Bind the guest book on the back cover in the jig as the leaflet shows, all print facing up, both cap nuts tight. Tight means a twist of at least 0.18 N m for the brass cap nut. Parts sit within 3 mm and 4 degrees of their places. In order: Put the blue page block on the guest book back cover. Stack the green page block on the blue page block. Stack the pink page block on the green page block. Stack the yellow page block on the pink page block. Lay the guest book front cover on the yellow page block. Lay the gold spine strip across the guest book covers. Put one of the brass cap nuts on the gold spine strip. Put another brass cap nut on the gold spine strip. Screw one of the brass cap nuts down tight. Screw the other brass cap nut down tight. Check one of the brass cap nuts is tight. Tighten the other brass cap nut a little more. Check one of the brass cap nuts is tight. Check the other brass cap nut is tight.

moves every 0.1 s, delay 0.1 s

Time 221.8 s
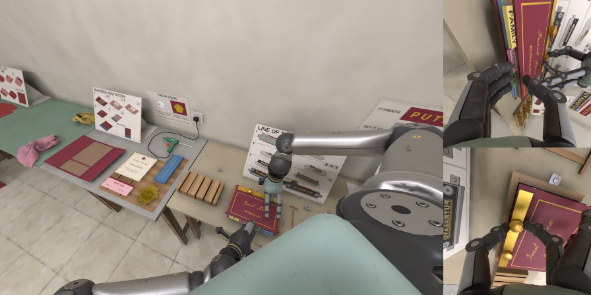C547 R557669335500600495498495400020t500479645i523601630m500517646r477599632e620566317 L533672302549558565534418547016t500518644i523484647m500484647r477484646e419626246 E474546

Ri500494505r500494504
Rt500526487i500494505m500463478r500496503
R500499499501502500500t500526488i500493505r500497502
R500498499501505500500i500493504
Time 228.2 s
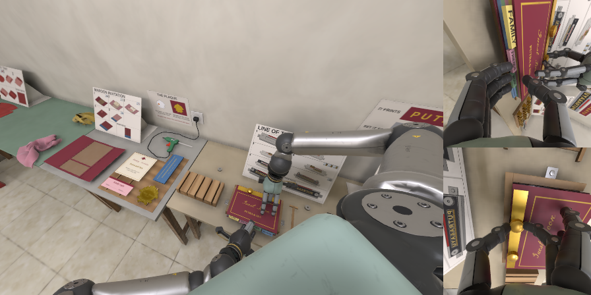C547 R557669335500600495483495402018t500481644i523578645m500517646r477579644e620566318 L533672302549558565534418546016t500518644i523484646m500484647r477484646e419626246 E474546

hold
Rr500497501
hold
Li500506499
hold
R499498499500503500500 Li500507499
R499498499500507500500
R499498499501510500500
R499498499501512500500
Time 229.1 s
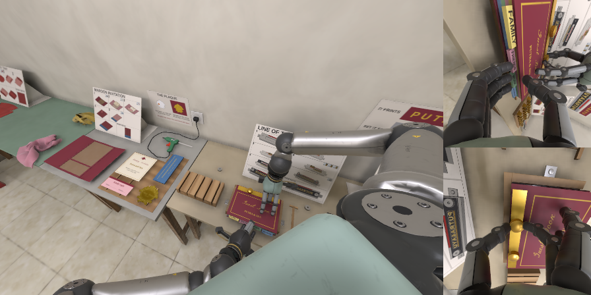C547 R557669335499600495479495402018t500481644i523578645m500517646r477578645e620566318 L533671302549558565534418546016t500518644i523484647m500484647r477484646e419626246 E474546

R499498499500512500500
R499498499500512500500 Li500506498
R499498499500511500500
R499498498500509500500
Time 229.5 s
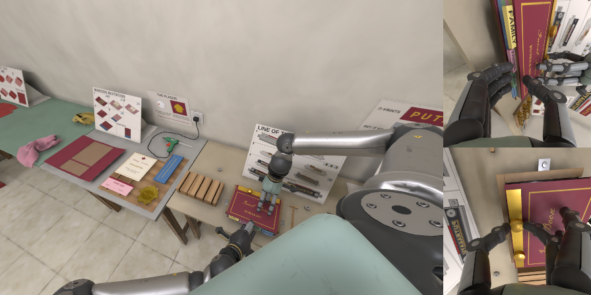C547 R557669335499600495462495408019t500481644i523578645m500517646r477578645e620566317 L533672302549558565534418547016t500518644i523484647m500484647r477484646e419626246 E474546

R499499498501506500500
hold
R500498499500501500500
Li500506497
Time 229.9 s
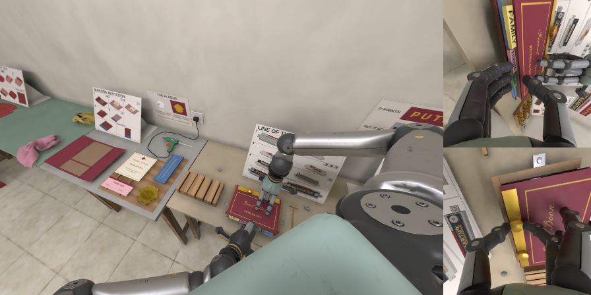C547 R557669335498600496454496411019t500480644i523578645m500516646r477578645e620566317 L533672302549558565534418547016t500518644i523484647m500484647r477484646e419626246 E474546

hold
Rt500513495m500479491
Rt500499500m500499500
Rm500501500 Li500506498
hold
Rt500500499
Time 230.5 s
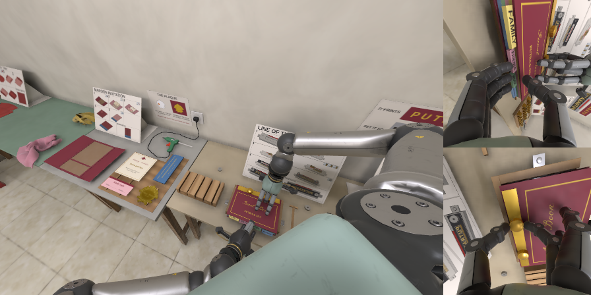C547 R557669335498600496454495411023t500478644i523578645m500519647r477578645e621566317 L533672302549558565534418546016t500518644i523484646m500484647r477484646e419626246 E474546

Rt500499500m500500499
Rt500497500m500501500
hold
Rt500498500m500501500
Rt500501500
R499494499500498500500i500503499m500501500r500503499
R498485499501493500500t500501500i500513493m500502500r500512493
R491483502502488500500t500499500i500514492r500514492
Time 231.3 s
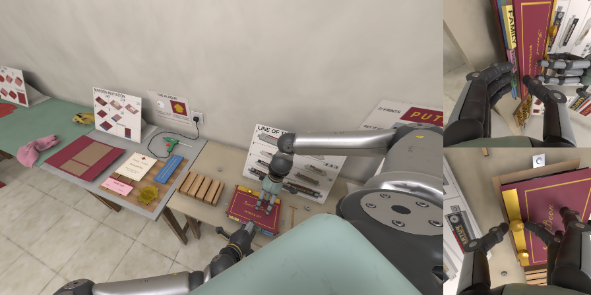C547 R557668335498600496456495410026t500477644i523579644m500521647r477580644e621565316 L533672302549558565534418546016t500518644i523484646m500484647r477484646e419626246 E474546

R478488507502485500500i500514492r500514492
R470494511501483499500t500499501i500512492m500501500r500511492e475509524
R467497514502483499500i500510492r500510492e471507526
R470498512502485499500r500505496
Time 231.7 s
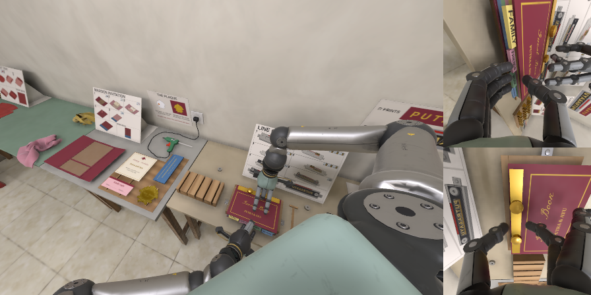C546 R549663339499600498475497403029t500476644i523596635m500522647r477596635e615567322 L533672303549558565534418546016t500518644i523484646m500484647r477484646e419626246 E474546

R478498507501488500500r500507493e480501516
R486499504501488500500e487497511
R494502501501485500500r500504496
R498503499500475500500r500502498
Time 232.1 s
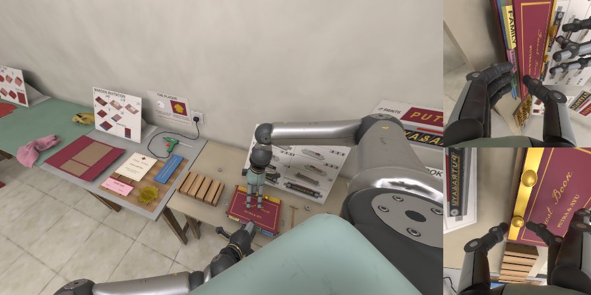C547 R539663343500600499496499400029t500476645i523597634m500523647r477600632e607568329 L533672302549558565534418546016t500518644i523484646m500484647r477484646e420626246 E474546

R500501499500461500500i500504497
R500499499501451500500
R500499499501448500500 Li500507498
R500499499500448500500i500504496r500502498
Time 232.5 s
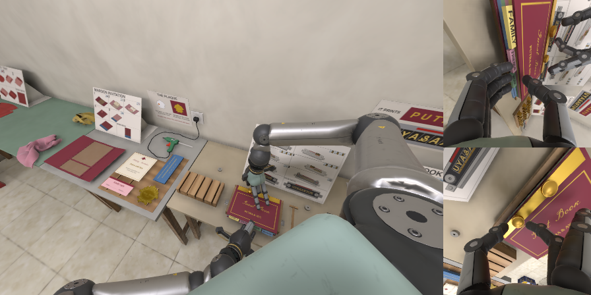C547 R539664343500600500549500413029t500476645i523598633m500523647r477599633e606568330 L533672302549558565534418546016t500518644i523484646m500484647r477484646e420626246 E474546

R500499499500447500500
R499499499500447500500i500504497e499496502 Li500507498
R499499498500449500500i500502498r500502498
R500499498500448500500i500504496
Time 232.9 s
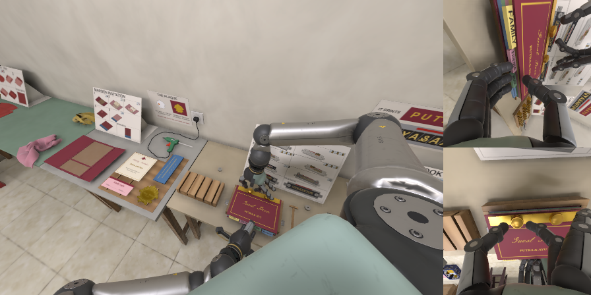C547 R539664343500600500597500474029t500476645i523599632m500523647r477597634e606567330 L533672302549558565534418546016t500518644i523484646m500484647r477484646e420626246 E474546

R500499498500447500500i500502498 Li500506498
R500501499500460500500 Li500506498
R500505499500481500500
R500507499
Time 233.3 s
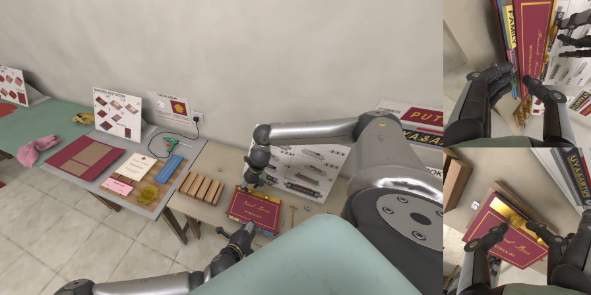C547 R539664343500600500590500544029t500476645i523603629m500523647r477596635e606566331 L533672302549558565534418546016t500518644i523484647m500484647r477484646e420626246 E474546

R499506499
R499504498
R500502499
R500501499
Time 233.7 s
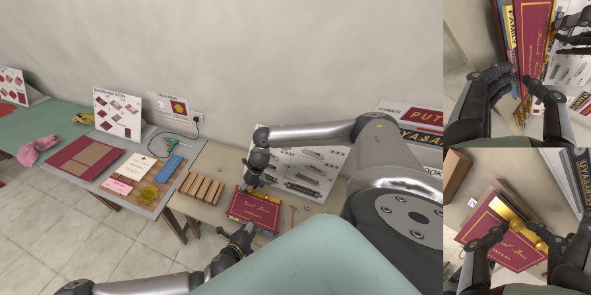C547 R539667343500600500588500548029t500476645i523603629m500523647r477596635e605568331 L533672302549558565534418547016t500518644i523484647m500484647r477484646e420626246 E474546

hold
hold
hold
R498498499t500504500m500497500r500507494
R498498499501501500500t500505500m500495500 Li500506498
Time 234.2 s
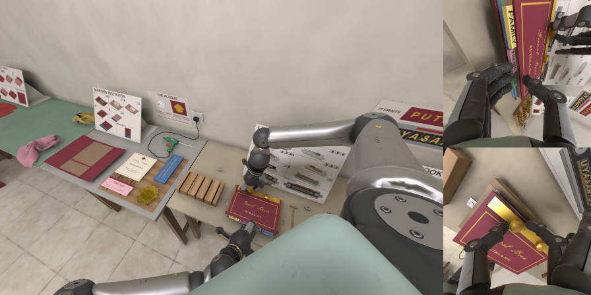C547 R539668343500600500588500548029t500476645i523603629m500523647r477596635e605568331 L533672302549558565534418546016t500518644i523484647m500484647r477484646e420626246 E474546

Rt500505500 Li500506498
R499499498500503500500t500504499i500499501m500494499r500503497 Li500506499
R500499498500509500500t500512495i500495504m500483493r500499500
R500500498500518500500t500519492i500494505m500472487r500496503
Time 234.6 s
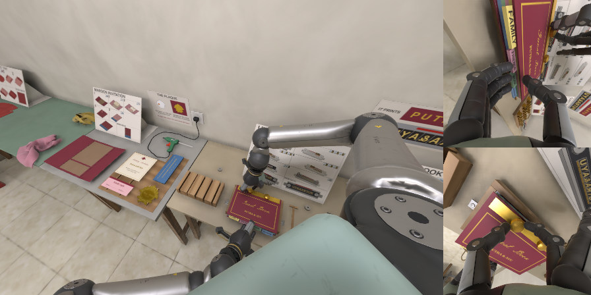C547 R538668343500600500590500544022t500480645i523603629m500519647r477600632e605568331 L533672302549558565534418546016t500518644i523484647m500484647r477484646e420626246 E474546

R500499498500533500500t500517493i500494505m500475488r500495504e498499501
R500499499500545500500i500494505m500476490r500495503
R499500499500550500500t500515494i500494505r500497502
R499502498500552500500t500509497i500493505m500484494
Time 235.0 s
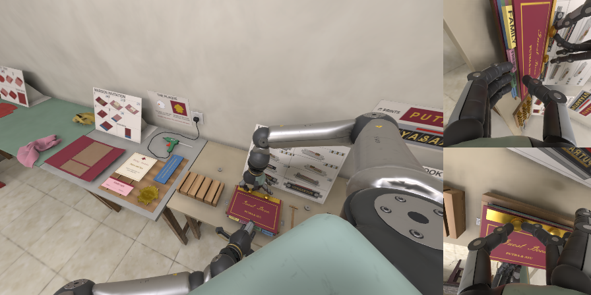C546 R539667343500600500598500480009t500488642i523595636m500514644r477589640e605568331 L533672303549558566534418546016t500518644i523484647m500484647r477484646e420626246 E474546

R498503498500551500500t500506498i500493504r500501499 Li500506497
R498503499500552501500t500504499i500493504m500488495r500502499
R498503499500553501500t500502500i500493504m500490497r500502499e499502500
R498503499500552500500t500501500i500493504m500492497
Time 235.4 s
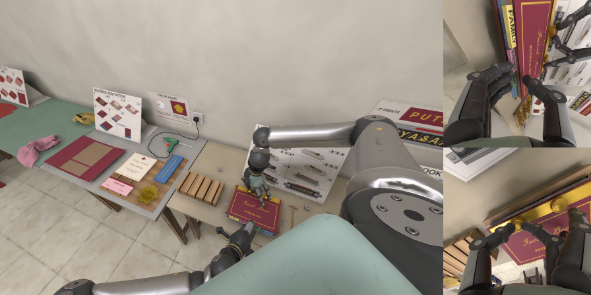C546 R539667343500600500564500423009t500488642i523587640m500515645r477587642e605569330 L533672303549558565534418546016t500518644i523484647m500484647r477484646e420626246 E474546

R498503499500552500500t500500501i500493504m500493498
R498503499500552501500t500499501m500494499
R498503499501553501500i500496501
R498503500501551500500t500498501i500499500m500496499r500501499
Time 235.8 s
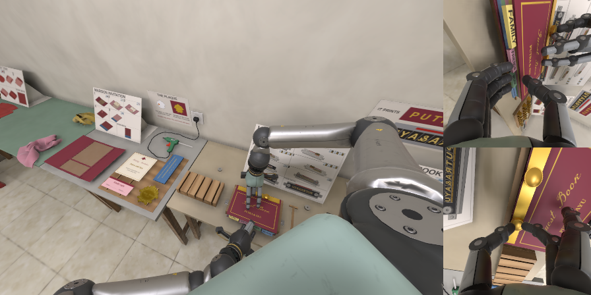C546 R539667343500600500480500402010t500487642i523579645m500515645r477589640e606570330 L533672303549558565534418546016t500518644i523484647m500484647r477484646e420626246 E474546

R498503500500552500500i500501499e498502501
R498503501500552500500t500497501i500504498m500498500r500503498
R499503500500552500500t500499501i500506497m500497500r500501499
R500503500501552500500m500496500
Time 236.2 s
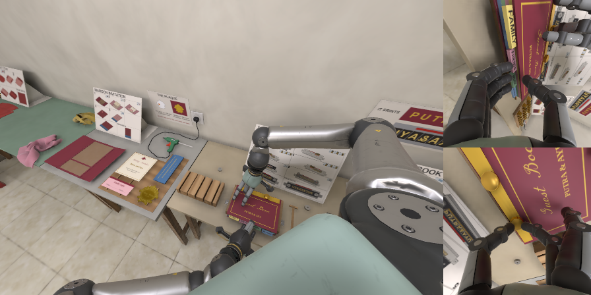C546 R538667343500600500422500437010t500486643i523581644m500514645r477591639e605571330 L533672303549558565534418546016t500518644i523484647m500484647r477484646e420626246 E474546

R500503500501551500500t500501500i500502499m500496499r500500499
R500503500500551500500r500498501
R501503500500552501500t500500501i500501500m500498500r500497502e500502499
R501503499500552500500i500503499m500499501r500497502e500498501 Li500507498
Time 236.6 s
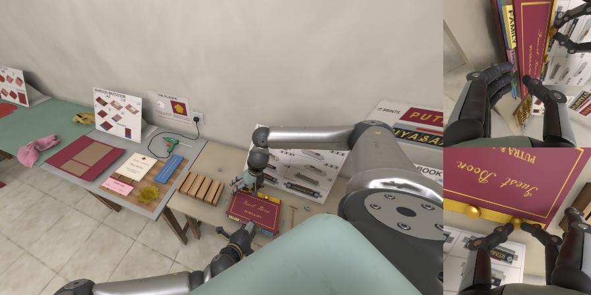C546 R538667343500600500401500511010t500485643i523584642m500513644r477589639e606573329 L533672303549558565534418546016t500518644i523484647m500484647r477484646e420626246 E474546

R500503499500552500500i500504498r500499500e497496503
R500503499500552500500t500499501i500503498m500500501r500501499
R500503498500552500500i500504497m500501501r500504497
R501503498500548500500i500505497r500506497
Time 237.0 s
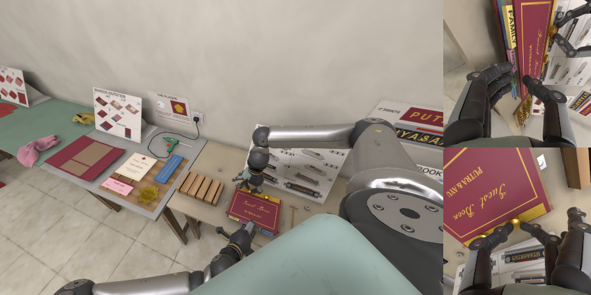C546 R538667343500600500438500579010t500485644i523588640m500513645r477588640e606571330 L533672303549558565534418546016t500518644i523484647m500484647r477484646e420626246 E474546

R500504498500530500500t500498501i500506496m500502501r500506496
R500503498500510500500t500499501i500506496r500505496
Rt500497501i500505496m500503501r500506495
Ri500504497
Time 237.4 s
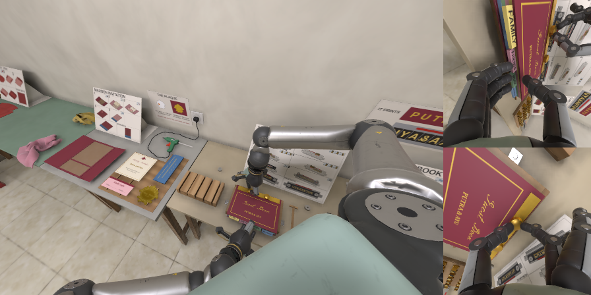C546 R538667343500600500471500596010t500485644i523594636m500513645r477592638e606572329 L533672303549558565534418546016t500518644i523484647m500484647r477484646e420626246 E474546

R500499499500500500500i500504497
Rr500506495
hold
Ri500501499
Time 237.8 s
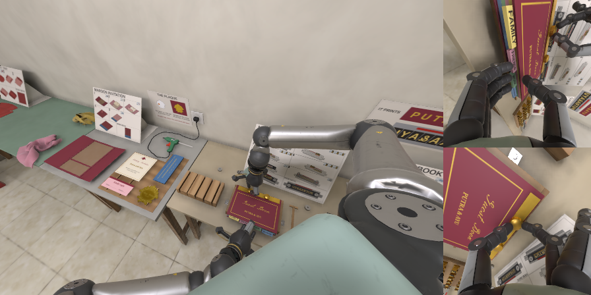C547 R538666343499600500471500596014t500484644i523599632m500515646r477599633e606572329 L533672302549558565534418547016t500518644i523484647m500484647r477484646e420626246 E474546

R500499499
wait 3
Rt500500501
R500502498500496500500t500499501m500501501
R500504498500489500500t500497501i500502499m500503501r500502498
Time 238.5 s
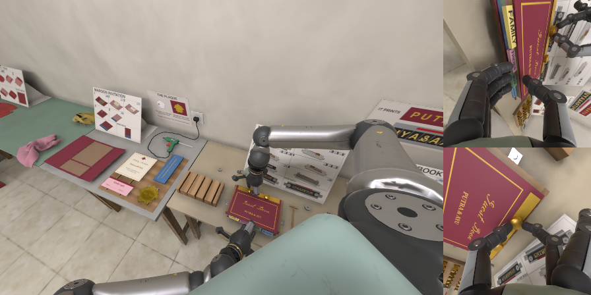C547 R538666343500600500471500596015t500483644i523600632m500515646r477600632e606572329 L533672302549558565534418547016t500518644i523484647m500484647r477484646e420626246 E474546

R500504498501472499500t500493501i500503498m500506501r500503497
R500504499501455499500t500492501
R501504499500448500500t500491501m500504500r500504497
R501503499500447500500t500490502
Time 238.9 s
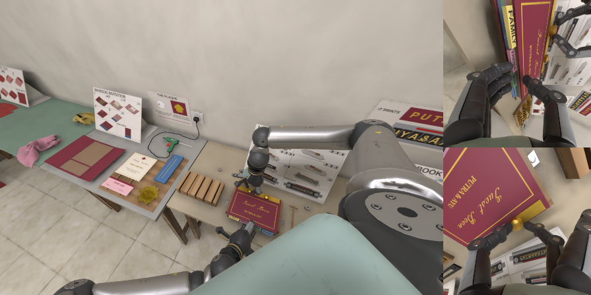C546 R538667343500600500435500576020t500483644i523602629m500520647r477600632e606572329 L534672303549558565534418546016t500518644i523484647m500484647r477484646e420626246 E474546

R501503499500445500500t500490502i500501499r500502498e499496502
R500500499500447500500t500495501
R499498499501447500500t500501500
R499498499501447500500i500502498
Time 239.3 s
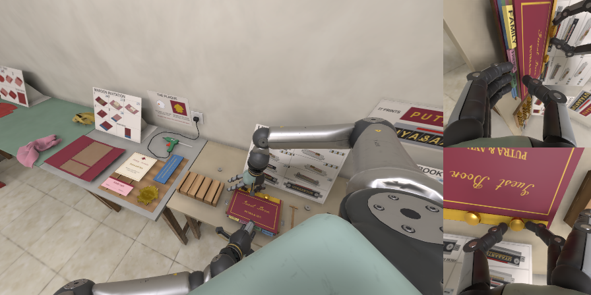C547 R538668343500600500400500505031t500474645i523601630m500522647r477603629e605571329 L533672302549558565534418547016t500518644i523484647m500484647r477484646e420626246 E474546

R499499499500446500500
R500499499500446499500
R500499499500448499500
R499499499500448500500e498494503
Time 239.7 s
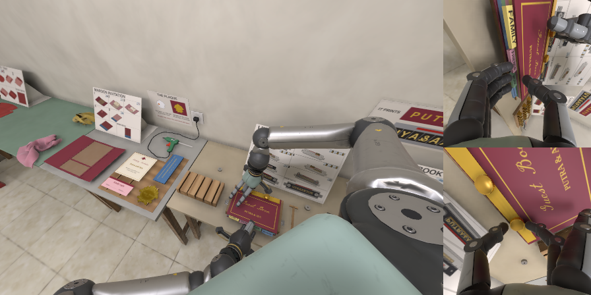C547 R538668343500600500427500431029t500475645i523601631m500522647r477602629e605570330 L533672302549558565534418547016t500518644i523484647m500484647r477484646e420626246 E474546

R499499499500447500500 Li500506497
R500499499500448500500
R500500498500446500500
R500499499500446500500
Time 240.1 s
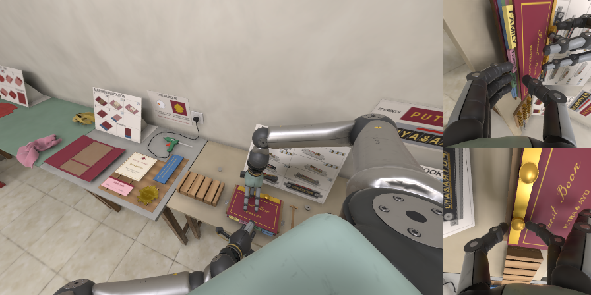C547 R538668343500600500498500400029t500476645i523601631m500522647r477602629e605569330 L533672302549558565534418547016t500518644i523484646m500484647r477484646e420626246 E474546

R499499499500446500500
R499499499501448500500 Li500507498
R499499499501447500500e498496502
R500499498500448500500
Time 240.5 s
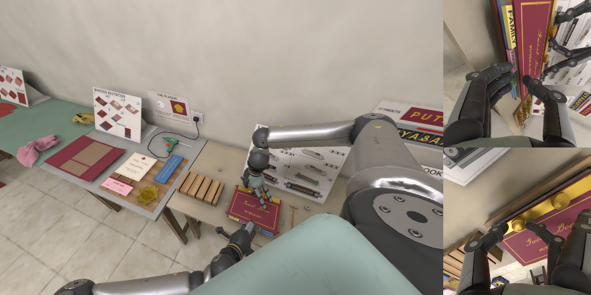C547 R538668343500600500572500431029t500476645i523601631m500522647r477602629e605568330 L533672302549558565534418546016t500518644i523484646m500484647r477484646e420626246 E474546

R499499498500447500500
R500499498500446500500 Li500507498
R500499499500447500500
R500499499500451500500
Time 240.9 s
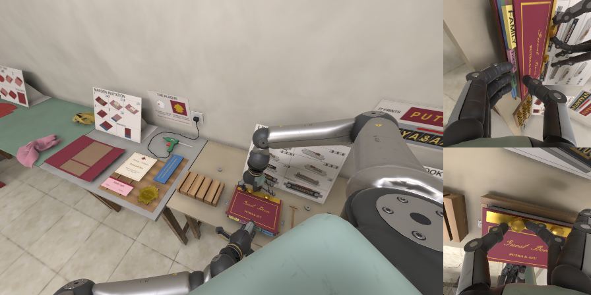C547 R538668343500600500600500504029t500476645i523601631m500522647r477602629e605567331 L533672302549558565534418546016t500518644i523484646m500484647r477484646e420626246 E474546

R499499499501469500500e497497502
R499499499501489500500
hold
Li500507498
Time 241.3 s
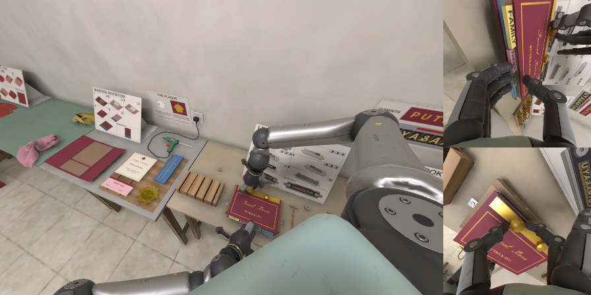C547 R538668343500600501587500549029t500476645i523601631m500522647r477602629e604566331 L533672302549558565534418546016t500518644i523484647m500484647r477484646e420626246 E474546

Rt500502500i500502498m500498500
R500499499t500506500m500495500
R501499498499501499500t500507498i500501499m500490497r500499501
R500499498499502499500t500501500i500502498m500499500r500501500
R500499499500503499500t500504499m500495499r500499500
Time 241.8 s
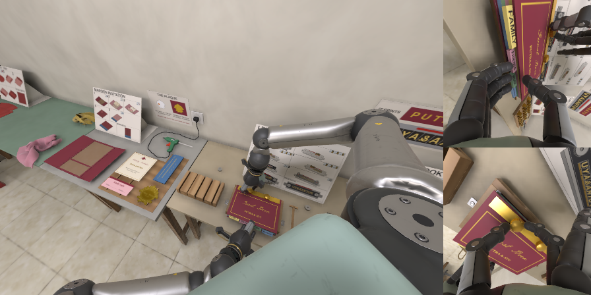C547 R539668343500600500587500548022t500479645i523600631m500519646r477602629e604566331 L533672302549558565534418546016t500518644i523484647m500484647r477484646e420626246 E474546

R500499499500509500500t500511496i500499500m500484494r500497503
R500499499500518500500t500519492i500497503m500472487r500494505
R500499498501532500500t500521491i500494504m500470485r500494505
R500500498501545500500t500519492i500494504m500473487r500493505
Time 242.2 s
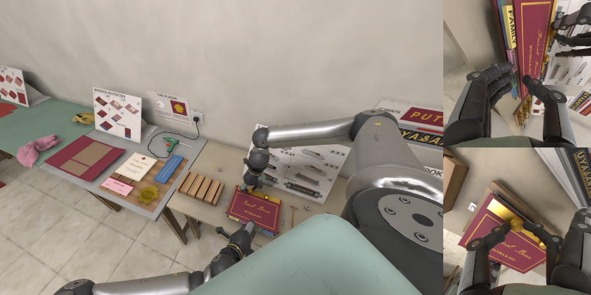C547 R539668343500600500596500529017t500481644i523597634m500516645r477598634e604566331 L533672302549558565534418547016t500518644i523484647m500484647r477484646e420626246 E474546

R499502498500552500500t500512495i500494504m500480491r500494505
R498503499500553500500t500508497i500493504m500483493r500494504
R498503499500552500500t500506498i500493504m500486494r500494504e498502501
R499503499500552500500t500504499i500493504m500488495
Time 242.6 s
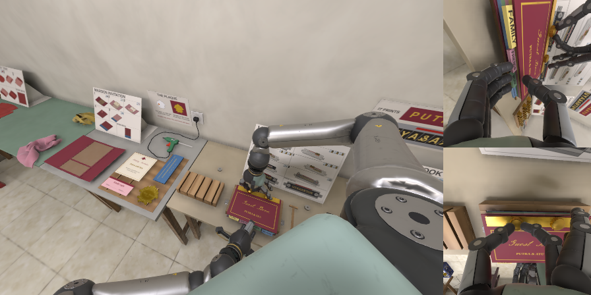C546 R539667343500600500589500455009t500487642i523589639m500513644r477590639e605567331 L533672303549558565534418546016t500518644i523484647m500484647r477484646e420626246 E474546

R499503499500553500500t500503500i500493504m500490497r500495503
R499503499501553500500t500502500i500493504m500491497
R499503500501553500500t500501500i500494503m500492497
R499503500500552500500m500493498r500498501
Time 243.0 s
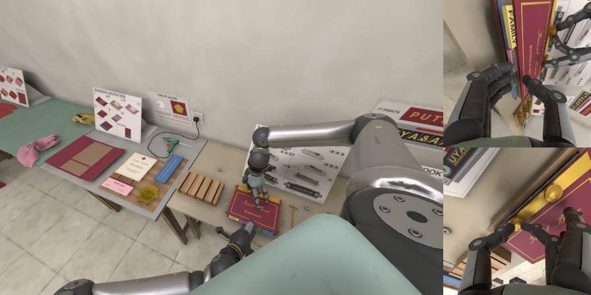C546 R539667343500600500529500404009t500487642i523581644m500514645r477585642e605569331 L533672303549558565534418546016t500518644i523484647m500484647r477484646e420626246 E474546

R499503500500552500500t500499501m500495499r500498501e498502501
R499503500501553500500t500498501m500496499
R499503500501552500500i500501499
R499503500501552500500i500502499
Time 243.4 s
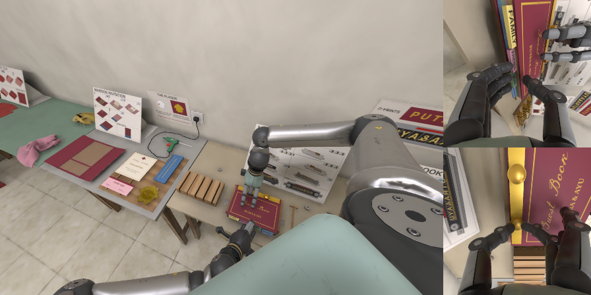C546 R539667343500600500462500408010t500487642i523578645m500514645r477584643e605569331 L533671303549558565534418546016t500518644i523484647m500484647r477484646e420626246 E474546

R500503500500554500500t500498501i500503498m500497499
R500503500500553500500t500499501m500495499e499502500
R500503500500552500500i500502499r500500499
R500503500501553500500t500500501m500494499
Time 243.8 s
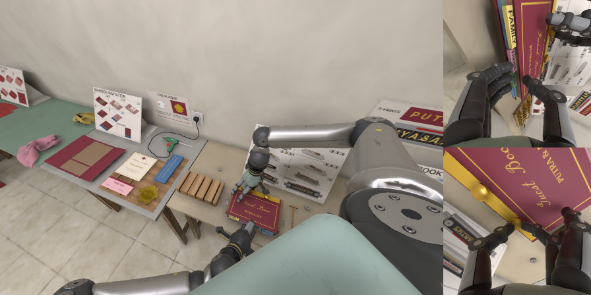C546 R539667343500600500408500462010t500487642i523580644m500514645r477583643e605570330 L533671303549558565534418546016t500518644i523484647m500484647r477484646e420626246 E474546

R501503499501552499500m500495499r500499500
R501503499500552500500i500501500r500501500
R501503499500552500500
R501503499500553500500t500499501i500502499m500497500r500501499e498500501
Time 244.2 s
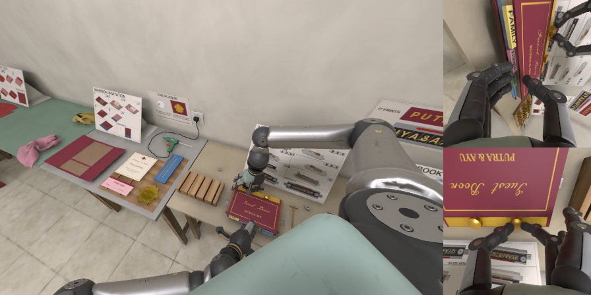C546 R538667343500600500408500539010t500486643i523582643m500513645r477583643e606572329 L534671303549558565534418546016t500518644i523484647m500484647r477484646e420626246 E474546

R501503499500553500500i500504498m500499500r500503498e497494503
R501503498500549499500t500498501i500506496m500500501r500506497
R500503498500531499500t500497501i500508495m500501500r500508496
R500503498500510500500i500508495m500501501r500507495
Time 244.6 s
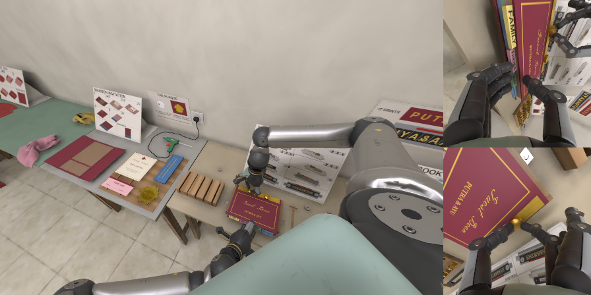C546 R539667343500600500462500593010t500486643i523586641m500513645r477587641e605571330 L534672303549558565534418546016t500518644i523484647m500484647r477484646e420626246 E474546

Ri500507495m500502501r500506496
R500503498500500500500i500506496r500506495
R500499499i500505496
Ri500504497r500504496
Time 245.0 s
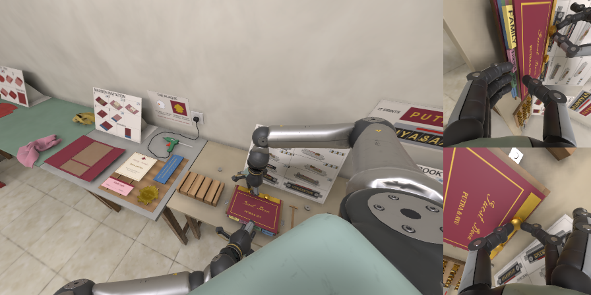C546 R538667343500600500471500596010t500485643i523594635m500513645r477596635e605571330 L533672303549558565534418546016t500518644i523484647m500484647r477484646e420626246 E474546

hold
Rt500498501i500502499
R500499499r500506495
Li500507497
Ri500501499
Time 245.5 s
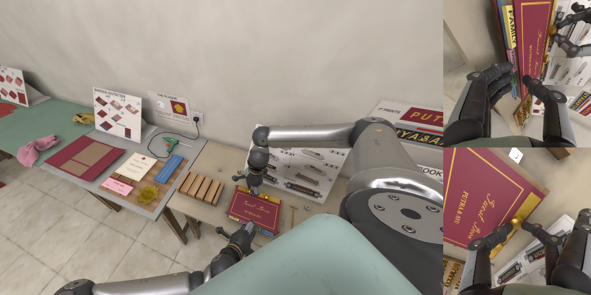C547 R539667343500600500471501596014t500483644i523600632m500515646r477596635e605571330 L533672302549558565534418547016t500518644i523484647m500484647r477484646e420626246 E474546

hold
Rr500504496
R499501498500498500500i500503498m500501500
R500503497500494500500t500496501i500504496m500504501
R500504497500480500500t500494501m500506501
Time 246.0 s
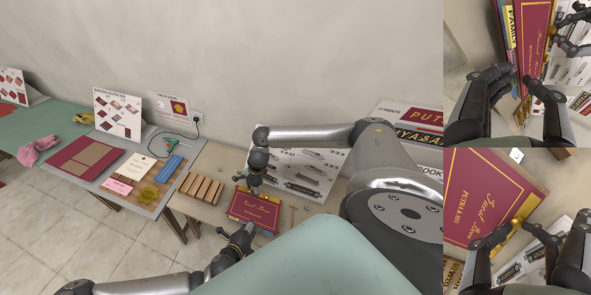C547 R539667343500600500467501594015t500483644i523600631m500516646r477598634e605571330 L533672302549558565534418546016t500518644i523484646m500484647r477484646e420626246 E474546

R500503498500461500500t500493501m500506501
R500502499500450500500t500494501m500505500
R499500499500447500500t500495500r500504496
R499498499500447500500t500498500m500501500 Li500507498
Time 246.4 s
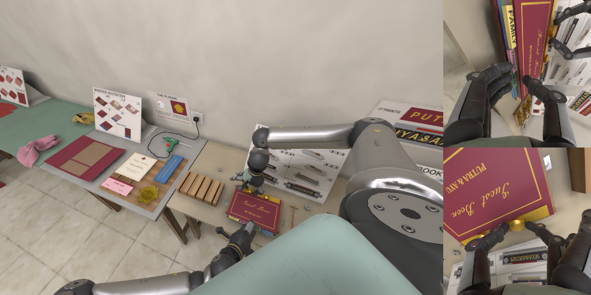C547 R539668343501600500420501560028t500477645i523602629m500522647r477597634e605571330 L533672302549558565534418547016t500518644i523484646m500484647r477484646e420626246 E474546

R499498499500447500500e499496502
R500499499500446500500t500501500
R500499499500447500500r500504497
R500499499500447500500
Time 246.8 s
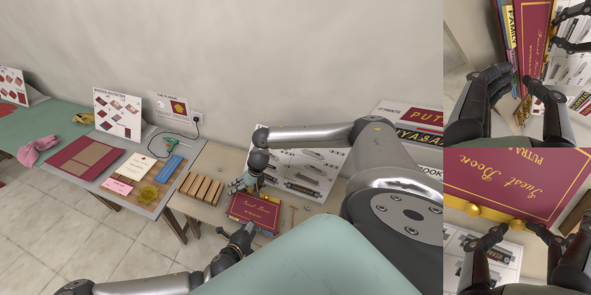C547 R539668343500600500401500484030t500475645i523602629m500523647r477597634e605570330 L533672302549558565534418546016t500518644i523484647m500484647r477484646e420626246 E474546

R500499499499447500500e497495503
R499499499499447500500r500504496
R499499499500447500500
R500500498500448500500r500504497
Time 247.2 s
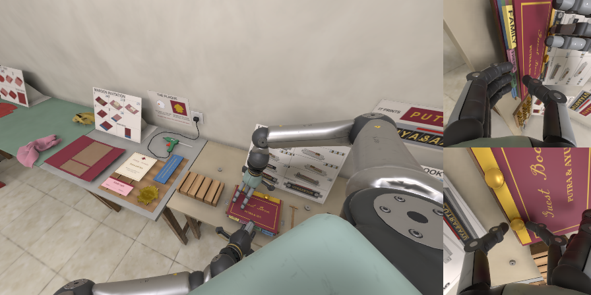C547 R539668343500600499444500417029t500476645i523602629m500523647r477600632e605568331 L533672302549558565534418547016t500518644i523484647m500484647r477484646e420626246 E474546

R500499499500447500500r500502498
R500499499500446500500r500504496
R500499499500448500500r500502498e498496502
R499499499500447500500
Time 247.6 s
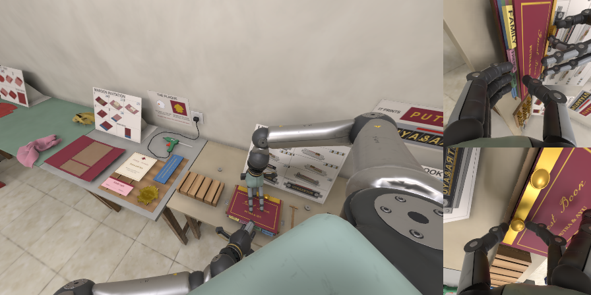C547 R539668343500600500520500402029t500476645i523602629m500523647r477602630e605568331 L533672302549558565534418547016t500518644i523484647m500484647r477484646e420626246 E474546

R499499499500447500500
R499499499500446500500
R499499499500446500500e499495502
R500499498500447500500
